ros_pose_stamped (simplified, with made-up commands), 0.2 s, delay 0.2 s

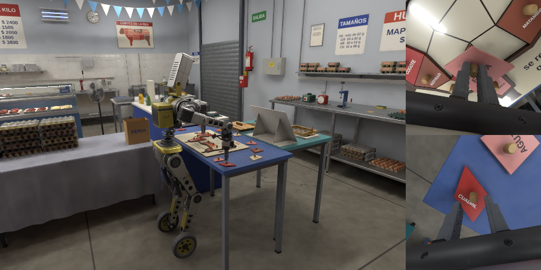R 173 -480 52, 0 0 -100, 64 76 0, 34. L 295 47 83, 0 0 -100, -90 -43 -1, 12. Base. Camera -660 -1717 629, 46 85 -27, 88 -48 -2
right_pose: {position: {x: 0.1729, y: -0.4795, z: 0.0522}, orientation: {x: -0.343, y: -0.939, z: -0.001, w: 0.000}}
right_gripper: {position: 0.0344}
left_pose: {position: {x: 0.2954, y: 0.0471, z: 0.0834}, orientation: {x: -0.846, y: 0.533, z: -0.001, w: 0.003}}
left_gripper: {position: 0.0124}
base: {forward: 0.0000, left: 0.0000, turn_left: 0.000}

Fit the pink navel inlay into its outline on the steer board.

right_pose: {position: {x: 0.1732, y: -0.4793, z: 0.0522}, orientation: {x: -0.343, y: -0.939, z: 0.000, w: 0.000}}
left_pose: {position: {x: 0.2803, y: 0.0055, z: 0.0572}, orientation: {x: -0.843, y: 0.538, z: -0.001, w: 0.003}}
left_gripper: {position: 0.0004}
base: {forward: -0.0001, left: 0.0000, turn_left: 0.000}
